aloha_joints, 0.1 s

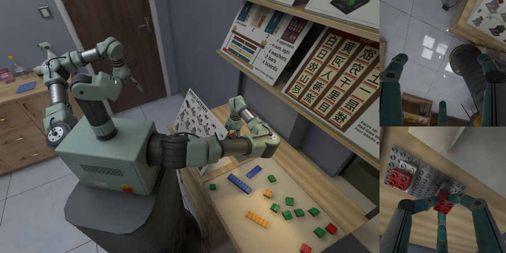R joints 54 63 -60 97 -138 104 140, 469 -408 62, 4 3 -100, 80 60 5, 26, tips 0 -18 144, 21 10 145, -20 9 145. L joints 112 37 -93 99 -112 120 -69, 483 181 336, 0 0 -100, 0 -100 0, 142, tips 0 82 147, 71 -41 147, -71 -41 147. Torso joints 368. Base. Camera -359 -390 944, 69 20 -70, 20 -98 -8
[1.960, 0.643, -1.625, 1.721, -1.954, 2.102, -1.198, 1.00, 0.000, 0.082, 0.147, 0.071, -0.041, 0.147, -0.071, -0.041, 0.147, 0.946, 1.097, -1.054, 1.698, -2.412, 1.820, 2.451, 0.18, 0.000, -0.018, 0.144, 0.021, 0.010, 0.145, -0.020, 0.009, 0.145, 0.368, 0.000, 0.000, 0.000]

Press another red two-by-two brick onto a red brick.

[1.961, 0.644, -1.624, 1.724, -1.954, 2.103, -1.196, 1.00, 0.000, 0.082, 0.147, 0.071, -0.041, 0.147, -0.071, -0.041, 0.147, 0.943, 1.096, -1.056, 1.699, -2.412, 1.819, 2.452, 0.08, 0.000, -0.001, 0.135, -0.007, -0.004, 0.128, 0.008, -0.004, 0.128, 0.368, 0.000, 0.000, 0.000]
